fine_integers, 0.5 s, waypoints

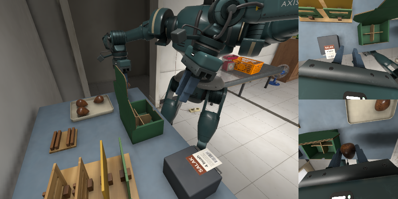R 345 -252 139, 10 12 -99, -44 -89 -15, 42. L 469 81 248, 22 -26 -94, -79 -61 -1, 28. Base. Camera 812 189 444, -72 -45 -52, -53 84 0
34495,-25248,13943,-29202,6872,-1017,4187,46870,8074,24760,26622,-13049,4723,2791,0,0,0

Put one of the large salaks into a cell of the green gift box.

42916,-11973,11977,-29890,8181,-4209,3884,46854,8095,24748,26617,-13049,4725,2791,-2,13,0
